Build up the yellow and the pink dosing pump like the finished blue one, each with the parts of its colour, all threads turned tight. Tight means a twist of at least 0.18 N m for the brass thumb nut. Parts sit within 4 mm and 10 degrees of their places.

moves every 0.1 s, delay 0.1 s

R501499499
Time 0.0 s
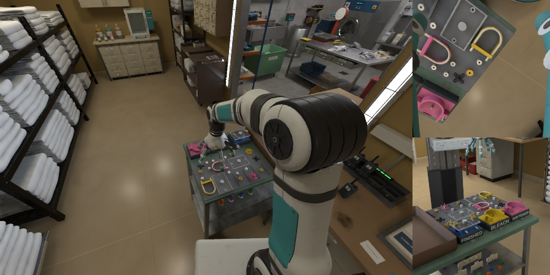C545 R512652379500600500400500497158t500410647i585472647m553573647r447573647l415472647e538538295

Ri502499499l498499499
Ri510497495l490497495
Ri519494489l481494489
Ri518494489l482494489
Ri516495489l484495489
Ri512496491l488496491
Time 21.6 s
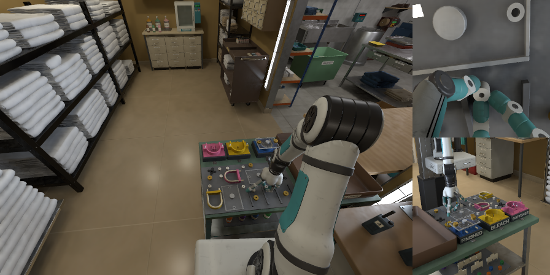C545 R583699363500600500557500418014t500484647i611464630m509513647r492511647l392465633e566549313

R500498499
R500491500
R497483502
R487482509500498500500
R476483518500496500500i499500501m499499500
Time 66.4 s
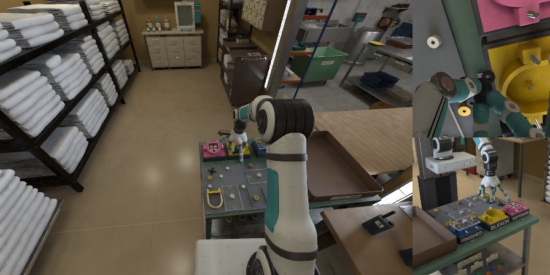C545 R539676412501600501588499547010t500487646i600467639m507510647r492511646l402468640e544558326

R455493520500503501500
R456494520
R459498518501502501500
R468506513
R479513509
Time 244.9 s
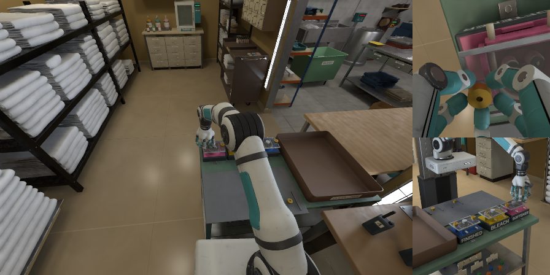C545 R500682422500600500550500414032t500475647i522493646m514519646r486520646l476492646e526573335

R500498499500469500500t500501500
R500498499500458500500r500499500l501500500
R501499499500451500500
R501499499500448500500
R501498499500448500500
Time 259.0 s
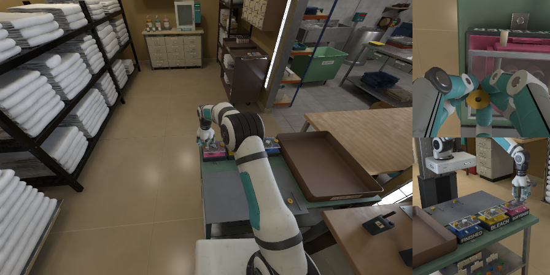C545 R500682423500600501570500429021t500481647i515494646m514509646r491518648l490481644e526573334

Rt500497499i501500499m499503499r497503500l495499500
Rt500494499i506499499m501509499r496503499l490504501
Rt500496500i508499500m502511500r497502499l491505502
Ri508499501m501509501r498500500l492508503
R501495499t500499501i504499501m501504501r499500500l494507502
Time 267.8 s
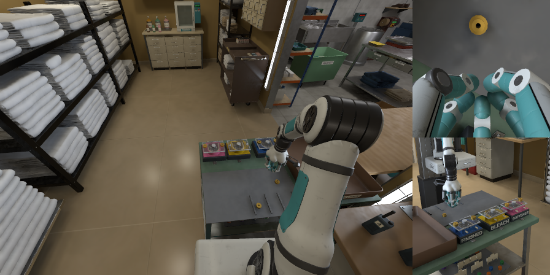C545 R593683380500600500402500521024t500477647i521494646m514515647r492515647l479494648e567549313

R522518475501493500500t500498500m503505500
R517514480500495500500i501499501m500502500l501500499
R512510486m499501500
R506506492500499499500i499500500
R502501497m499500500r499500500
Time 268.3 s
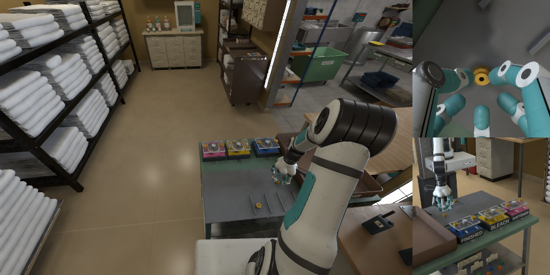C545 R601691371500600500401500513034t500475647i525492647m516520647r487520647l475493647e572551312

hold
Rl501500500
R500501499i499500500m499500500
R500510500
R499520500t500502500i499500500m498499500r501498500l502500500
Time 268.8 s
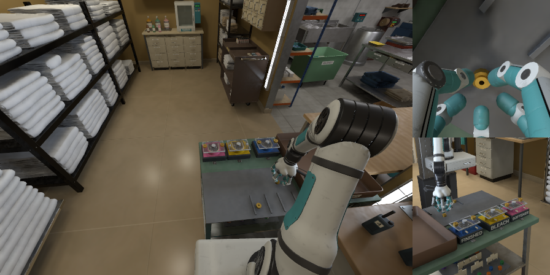C545 R602693372500600500401500513033t500475647i524492647m515520647r486520647l476493647e573551313

R499520500t500506500i496502500m497496500r503495500l506501500
R500514499i495502500m497496500
R500507498t500506500i495502500m497495500r504495500l506502500
Rt500506500i495501500m497495500r504495500l506502500
Rt500504500i495501500m499499500r501499500l506502500
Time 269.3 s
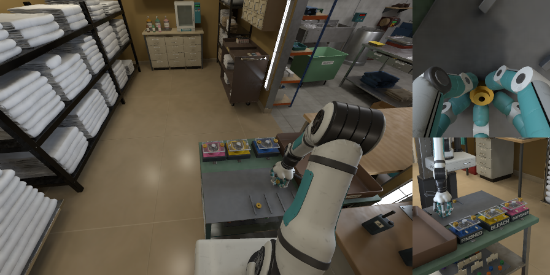C545 R601699372500600500401500513022t500481648i519494647m512516648r489515648l482494648e574555317

Rt500503498i496501498m497497497r503496497l504501497
Rt500506496i492502495m494492495r506492495l508503495
Rt500509494i488504492m491488492r508488492l512504492
Rl513504493
hold
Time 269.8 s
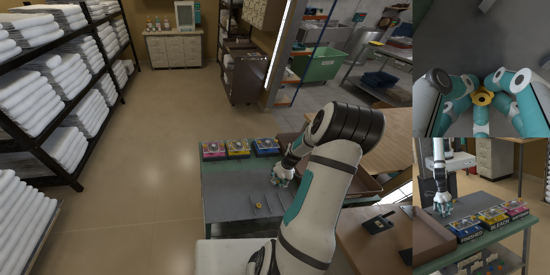C545 R601699372500600500401500513019t500483646i518495646m511515647r490514647l483494647e574555317

R500498499i489503494
R500491499l512505493
R498485498
R490486493500499500500
R481490487500497501500
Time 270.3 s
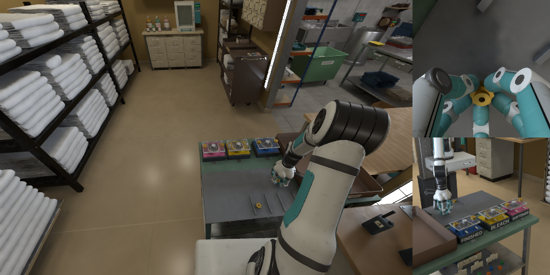C545 R599695370500600500401500512019t500483646i518495646m511515647r490514647l483494647e572552314

R471493480500495501500
R463496474500492500500
R460498472500491500500
R460498472500491500500
R462499474500492500500
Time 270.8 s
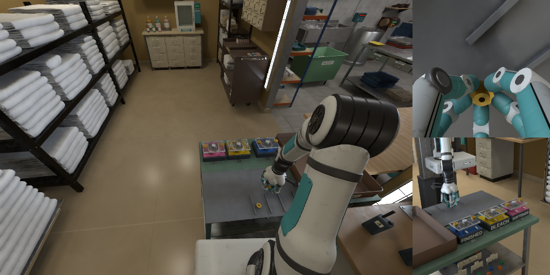C545 R580693357500600500400500498019t500483646i518495646m511515647r490514647l483494647e563544306

R466500476500494500500
R476504483
R487508489500499501500
R495509495
R499508499
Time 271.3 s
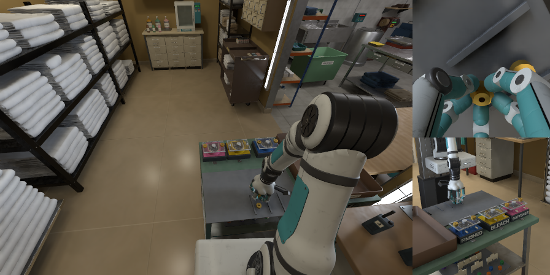C545 R569696349500600500400500492019t500483646i518495646m511515647r490514647l483494647e558542305

R500507500t500508496r509489492l511506493
R501506499
R501503499
hold
hold
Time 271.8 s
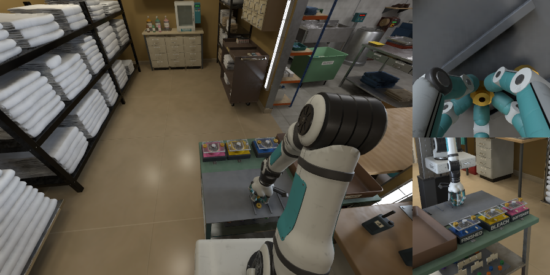C545 R569699349500600500400500492019t500483646i518495646m512515647r490514646l483495646e559544307

hold
R500500499t500504498i494501497m495495497r504494497l506503497
Rt500501500i499500500m500499500r500499500l501500500
Rt500499500i501500500m500501500r500501500l499500500
hold
Rt500499499i501500499m500501499r500501499l499500499
R501499499m501501499r499501499
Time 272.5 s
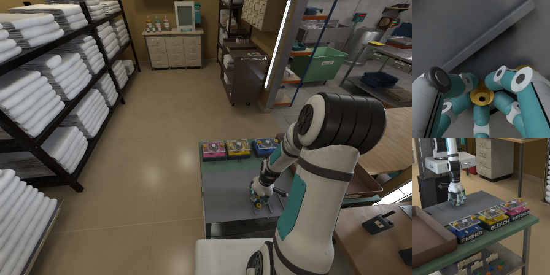C545 R568699349500600500400500492023t500481647i520494646m513517647r489516647l482494647e559544307

Rt500495500i504498500m503504500r497504500l495499500
Rr496504500
Rm501502500r497503500
hold
R500494499
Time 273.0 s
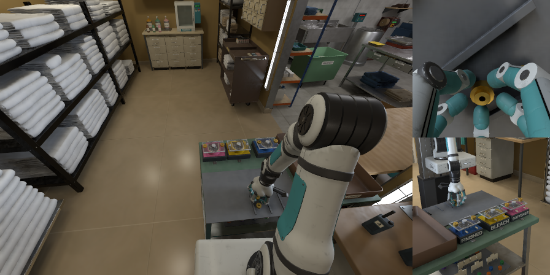C545 R569699349500600500400500492032t500476647i523492646m515520647r486519646l477493647e559544307

R500485499l500499500
R500484498
R501491499
hold
hold
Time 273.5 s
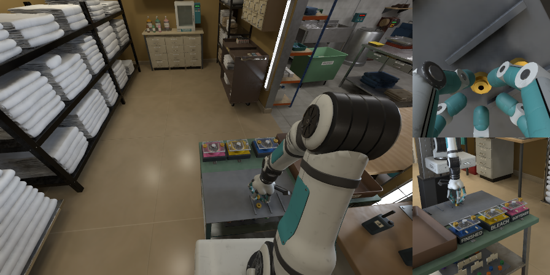C545 R569694349500600501400500492033t500476647i524492646m515520646r486520646l477492647e558541303

hold
hold
Rt500498500i501500500m501501500r499501500l498500500
Rt500495500i505499500m503504500r497504500l495499500
Rt500491500i508498500m505507500r495507500l492498500
Rt500490500i510497500m506509500r494509500l490497500
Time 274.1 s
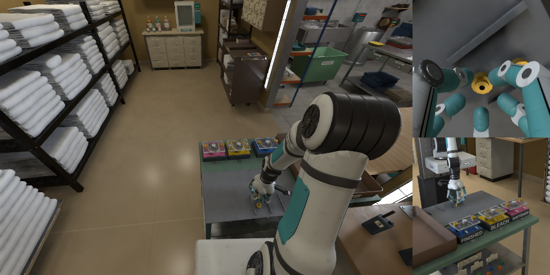C545 R569694349500600500400500492041t500471647i527491646m517523646r483523646l473491647e558541303

Rt500489500i511496500m507510500r493510500l489496500
Rt500489500i511496500m507510500r493510500l488496500
Rt500489500i511496500m507510500r493510500l488496500
Rt500489500i511496500m507509500r493509500l489496500
Rt500489500i511496500m507509500r493509500l489496500
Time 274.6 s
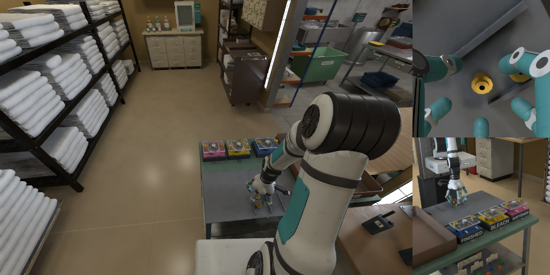C545 R569694349500600500400500492077t500453647i544486646m527537647r473537646l456486647e558541303

Rt500489500i511496500m507509500r493509500l489496500
R500499499t500489500i512497500m507510500r493510500l489496500
R499494499500503500500t500489500i512497500m507510500r493510500l489497500
R498488499500508499500t500489500i511497500m507510500r493510500l489497500
R496488498499517499500t500489500i511496500m506509500r493509500l489497500
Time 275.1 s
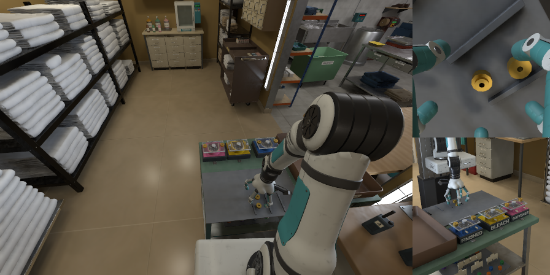C545 R568692349500600500400501498112t500436647i561481647m538552647r463552647l440480647e557540300

R494492498498527499500t500489500i511496500m506509500r493509500l489496500
R494495499498532498500t500489500i511496500m506509500r493509500l489496500
R494497499498533499500t500489500i511496500m507510500r493509500l489496500
R494498499498533499500t500489500i511496500m507509500r493509500l489497500
R495498499497533499500t500492501i511497500m507509500r494509500l489497500
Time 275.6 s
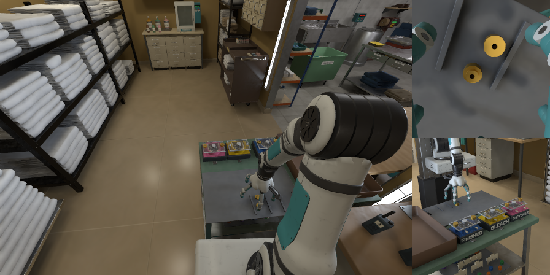C545 R565689349502600496416504553148t500417647i578474647m548566647r452566647l422475647e554539299

R496498500497533500500t500492500i507498500m505506500r496507500
R496498499498532500500
R495498498498532500500t500498499r499501500l499499500
R495498499497533501500
R496498499497533501500
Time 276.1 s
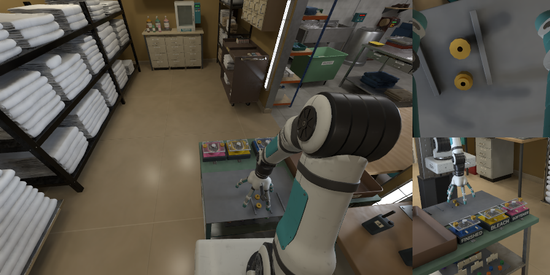C545 R562688349498599490464508593158t500410647i585472647m553573647r447573647l414472647e554540301

R496498499498532501500
R496498498498532502500
R496498498498533502500
R496498498499533502500
R495497498499532502500
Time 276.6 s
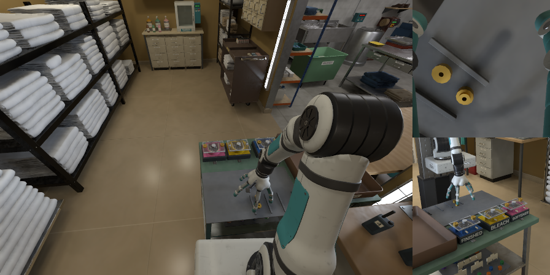C545 R559688348489599491526512596158t500410646i585472647m553573647r447573647l414472647e555540300

R494497498499532502500
R494497498499532503500
R492497498499527503500
R489496498500520502500
R491497499500512501500
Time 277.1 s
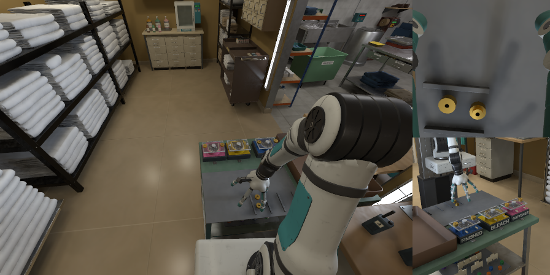C545 R554686348481598497569516571158t500410646i585472647m553573647r447573647l414472647e555539297

hold
hold
hold
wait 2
R501499498
hold
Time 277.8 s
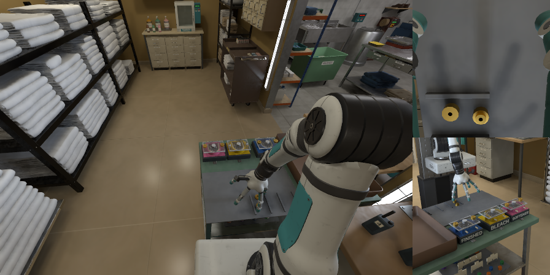C545 R553686348481598498573516566158t500410646i585472647m553573647r447573647l414472647e555538296

hold
R501512499
R500523499501500500500
R500522499
R500514499
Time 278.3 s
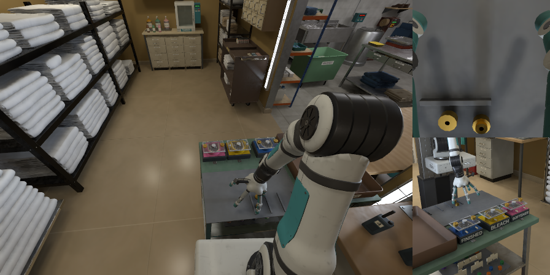C545 R553693347481598498573516566158t500410646i585472647m553573647r447573647l414472647e556541303

R501506499
R500501498
R498500498
R495499499
R494499499
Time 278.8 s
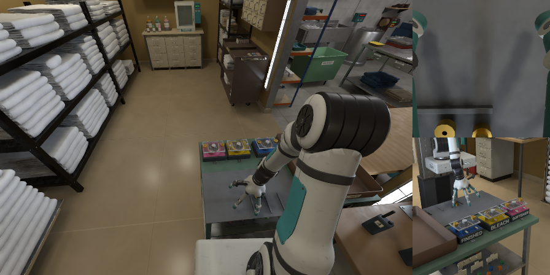C545 R552695347481598499573515566158t500410646i585472647m553573647r447573647l414472647e556542304

R494499499
R494499498
R494499498
R494499499
R495499499
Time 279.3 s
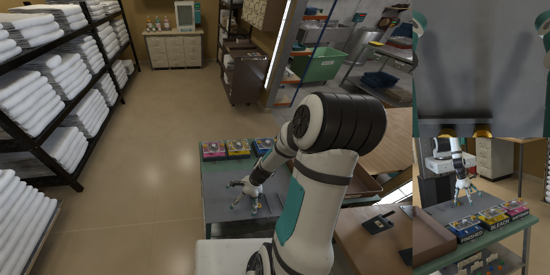C545 R548695347481598499573515566158t500410646i585472647m553573647r447573647l414472647e554542304

R497499499
hold
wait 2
R501500500
hold
R498499500
